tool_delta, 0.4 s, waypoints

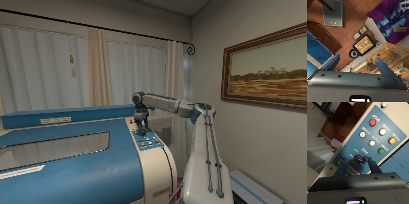R -60 282 643, 13 99 4, -39 8 -92, 60. L -601 52 -506, 0 100 0, -40 0 -92, 110. Camera 325, 0 16 99, 100 0 0

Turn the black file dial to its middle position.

R498501516499500500500 L500501501500500500500
